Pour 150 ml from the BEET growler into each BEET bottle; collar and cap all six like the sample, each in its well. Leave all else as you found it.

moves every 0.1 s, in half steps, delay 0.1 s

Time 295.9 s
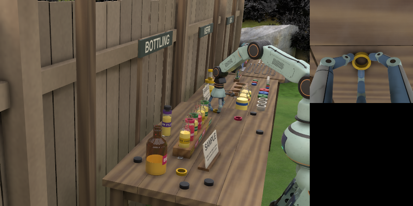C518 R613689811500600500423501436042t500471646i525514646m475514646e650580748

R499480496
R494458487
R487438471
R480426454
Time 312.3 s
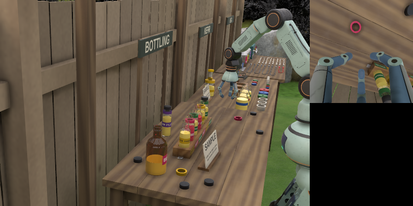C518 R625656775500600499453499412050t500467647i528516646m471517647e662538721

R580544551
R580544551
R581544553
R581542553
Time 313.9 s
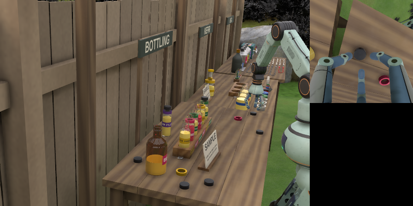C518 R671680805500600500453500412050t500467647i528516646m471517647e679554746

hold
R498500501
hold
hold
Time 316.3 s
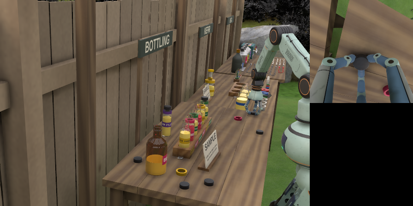C518 R671689806500600500453500412031t500476644i520512644m479512644e679560751

R495482497
R486464490500502500500
R467454473500504500500
R447454458500504500500
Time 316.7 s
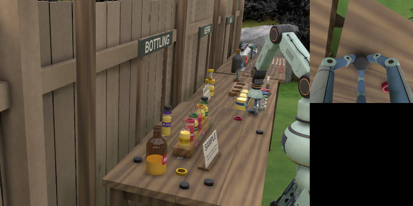C518 R669684804500600500452500412031t500476644i520512644m479512644e677555747

R434448447500506500500
R428446443500506500500
R427448441498506501500
R426450441498506501500
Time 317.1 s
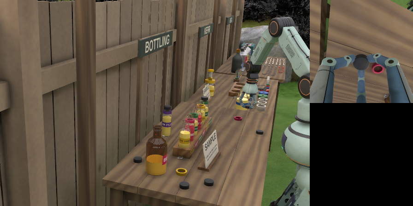C518 R653672791500600501448500414031t500476644i520512644m479512644e670545735

R425452439498506501500
R424454437498506501500
R422456438498506501500
R425458439498506501500
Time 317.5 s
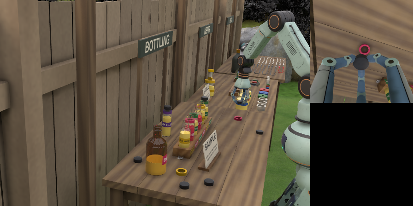C518 R638663779500600500445500417031t500476644i520512644m479512644e665538723

R423456440500506500500
R422456438498506501500
R422456438498506501500
R422456438498506501500
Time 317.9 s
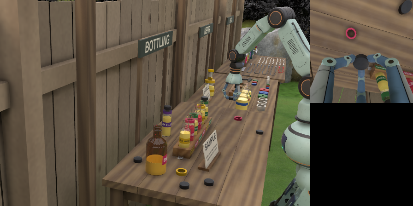C518 R622653765500600500441500419031t500476644i520512644m479512644e661533712

R422456438498506501500
R422460436498506501500
R419464435500506500500
R420472437501506502500
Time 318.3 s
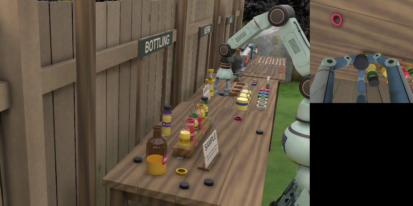C518 R604644751500600500437500422031t500476644i520512644m479512644e657532704

R417480435499506502500
R417488433498506501500
R417496433498504501500
R425504439498504501500
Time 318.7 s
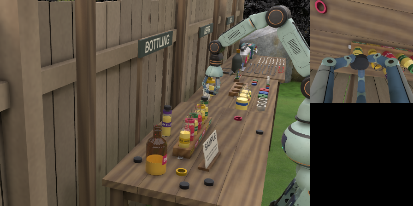C518 R586640737500600500434500425031t500476644i520512644m479512644e650534699

R444506452
R461506468501502502500
R481502485
hold
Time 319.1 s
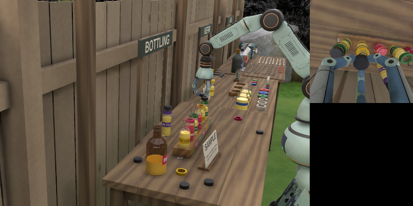C518 R575641728500600501432500426031t500476644i520512644m479512644e645537697

R502500501498500501500
hold
R500500500
R500502500
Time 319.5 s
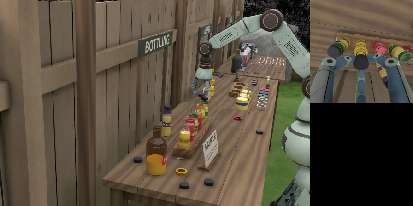C518 R575641728500600500432500427031t500476644i520512644m479512644e645537697

R499512502
R499524504
R499528502
R500524500
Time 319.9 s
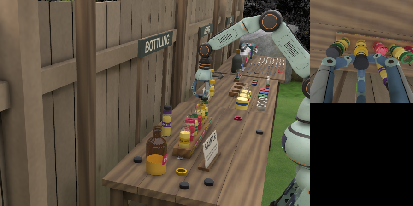C518 R575644728500600500432500427031t500476644i520512644m479512644e643539698

R500522500
R500522500
R500524500
R500526500
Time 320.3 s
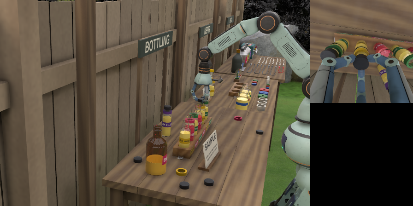C518 R575649728500600500432500427031t500476644i520512644m479512644e642541699

R500526500i470481479m533483478
R502528499
R500528500i469481479m531481479
hold
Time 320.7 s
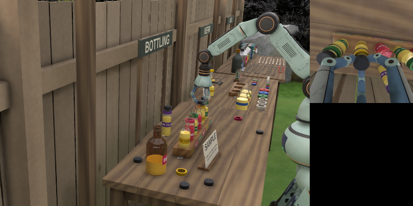C518 R575652728499600500432499427031t500477644i520512644m480513644e641541699

hold
R500514500
R500506500t500519491i475486486m525485486
R500504500t500507497i491495496m509494496
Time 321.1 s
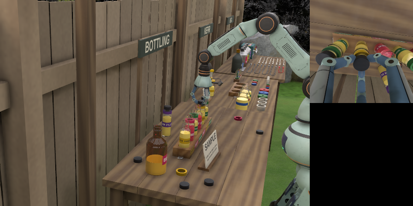C518 R575652728499600500432499426031t500476644i520512644m480512644e641541699

R502504499t500499500i501500500m499500500
R502504499t500497500i502501500m498501500
R500500500t500499500i500500499m501500500
R502480501t500498500i501501500m499501500
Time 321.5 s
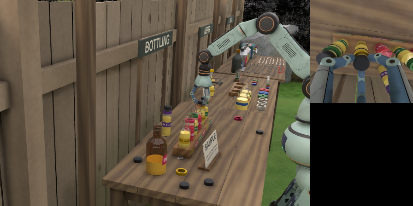C518 R575652728499600500432499426037t500473644i523513644m477514644e641541699

R510458505t500493501i506504501m494503501
R530448522t500490502i509505502m491504502
R550450539t500492502
R567462555
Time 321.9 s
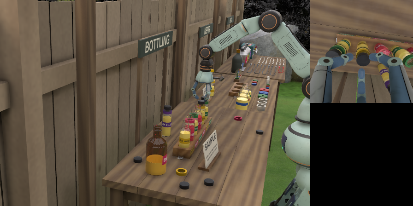C518 R581642733499600500432499426054t500464646i530517646m470517646e648536699

R578480562i502501501
R582506563
R579532561
R578546562
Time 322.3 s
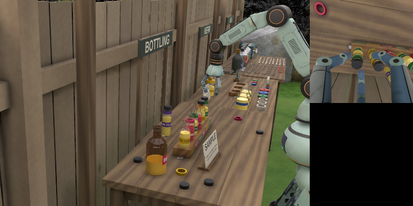C518 R598642746499600499432499426057t500463646i532518647m469518646e656532703

R578550562
R579550561
R577550560
R574554559
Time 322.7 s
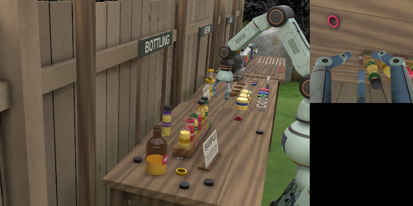C518 R613652758499600499432499426057t500463646i532518647m469518646e659534711

R574558557
R571562554
R566566551
R563568548
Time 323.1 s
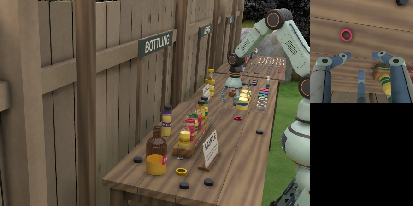C518 R629665770499600499432499426057t500463646i532518647m468518646e661540723

R558568545
R542554533
R527538521
R514520510
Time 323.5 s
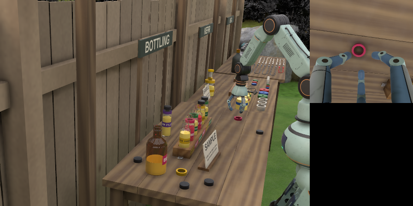C518 R640678779499600499432499426057t500463646i532518647m468518646e662547732

hold
hold
hold
R499512498501500498500
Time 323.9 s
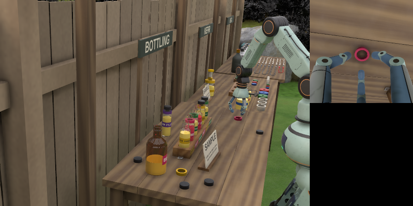C518 R641680780500600500432499426057t500463646i532518647m468518646e662547733

R501524496
R499532496
R499532498
R500528500
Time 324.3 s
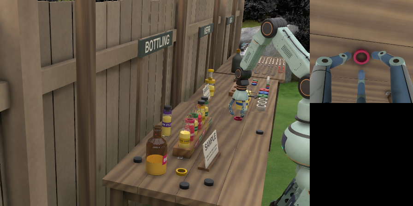C518 R641685779501600500432500426057t500463646i532518647m468518646e660551735

R500524500
R500514500
hold
R500500500
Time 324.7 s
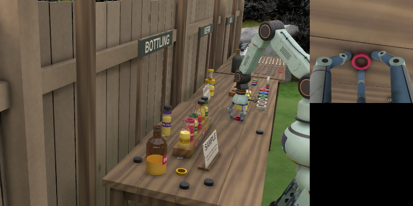C518 R641689779501600500432500426057t500463646i532518647m468518646e660553737

Rt500511500i490494500m510495500
Rt500503499i496498499m504498499
Rt500503500i497498500m503498500
Rt500505500i498499500
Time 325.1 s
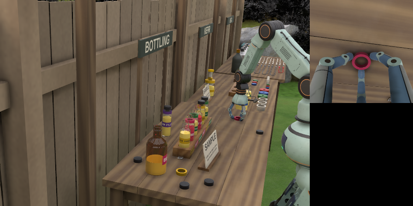C518 R641689779501600500432500426046t500469646i527515646m473515646e660553737

Rt500504500i500501500
Rt500504500
Ri496497499m504498499
Rt500505498i490493497m509495497
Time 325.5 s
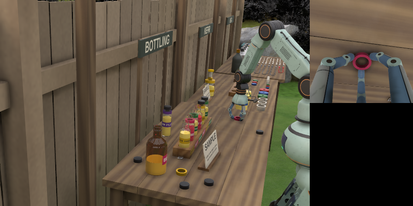C518 R641689779501600500432500426044t500472647i527516647m473515647e660553737

Rt500509496i485490494m514492494
Rt500510496
Rm513494495
Ri486493495m512494496
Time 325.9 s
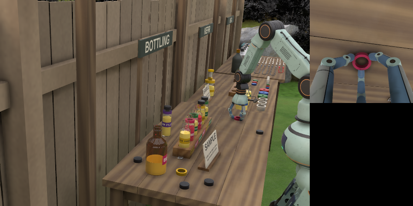C518 R641689779501600500432500426040t500473646i526514646m475514646e659553737

hold
hold
R494478495
R488454487500502500500
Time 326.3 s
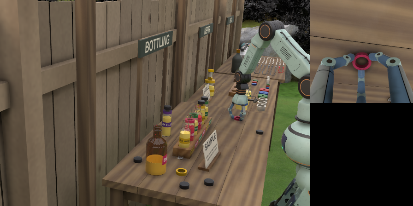C518 R641689779501600500432500426040t500473646i525514646m475514646e660552736

R473436473
R458424458500502500500
R449420449500504500500
R444420446
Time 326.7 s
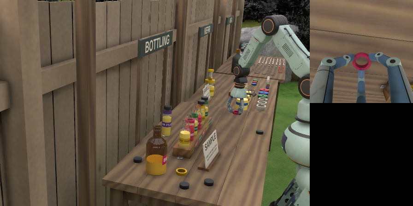C518 R632671771500600501431501428040t500473646i525514646m475514646e660541724

R441428443500504500500
R433434437
R430444434498504501500
R426452431
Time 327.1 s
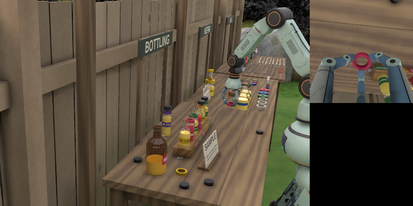C518 R620658759500600502429501430040t500473646i525514646m475514646e659534710

R426456431498504501500
R425458427
R425458427498504501500
R423460427498504501500
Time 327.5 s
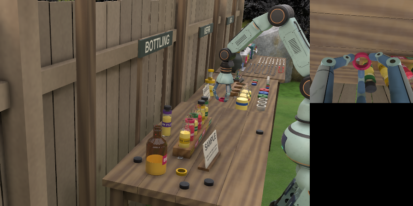C518 R604648743501600501427501432040t500473646i525514646m475514646e657531701

R423464427498504501500
R423470425498504501500
R422482423
R420494422500504500500
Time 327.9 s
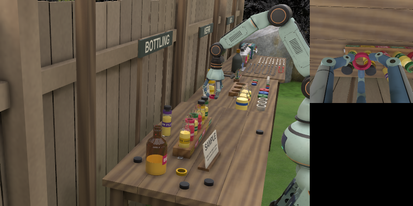C518 R585641725501600501425501434040t500473646i525514646m475514646e651532694

R421508426
R426518431498502501500
R446520446498502501500
R464516465499502502500
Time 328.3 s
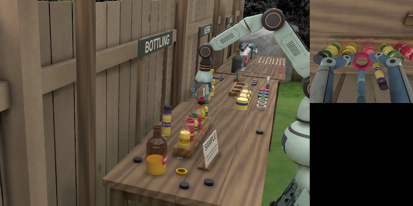C518 R570643711502600501423502436040t500473646i525514646m475514646e641538690

R483508484
hold
R500500500
hold
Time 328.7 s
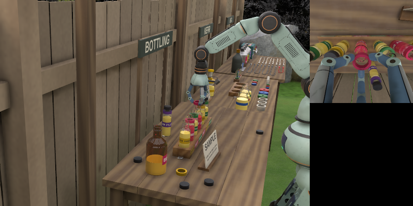C518 R567645708501600500423501436040t500473646i525514646m475514646e640539689

hold
R503504503m513495496
R506508505
R503510503
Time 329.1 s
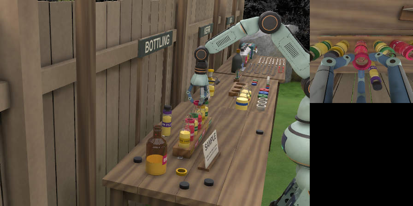C518 R568645708500600500423501436040t500473646i525514646m475515646e640539690

R500510500
R500512500
R500512500
R500512500
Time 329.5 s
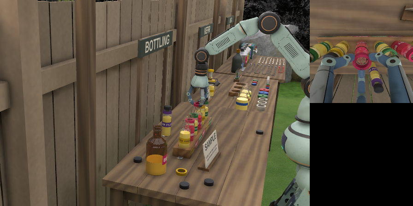C518 R568648708501600500423501436040t500473646i526514646m475515646e639540690

R500510500
R500510500
R500512500
R500512500
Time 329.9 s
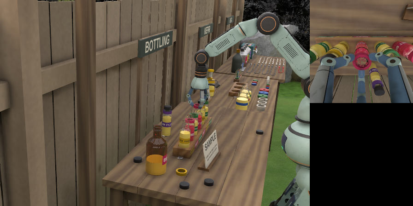C518 R568650708501600500423501436040t500473646i526514646m475515646e638541690

R500510500
R500512500
R500512500
R500512500
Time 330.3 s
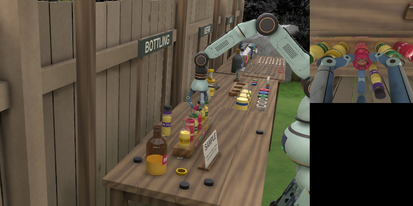C518 R568653708501600500423501436040t500473646i526514646m475515646e637542690

R500510500
R500510500
R502512499
R500512500i485492494m512494496
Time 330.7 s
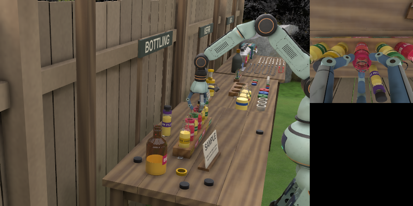C518 R568655708501600500423501436040t500473646i526514646m475515646e636543691

R500510500
R500500500
hold
hold
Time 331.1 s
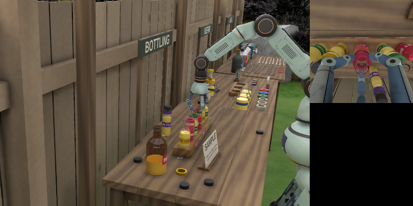C518 R568656708501600500423501436040t500473646i525514646m475515646e636543691

hold
hold
hold
hold
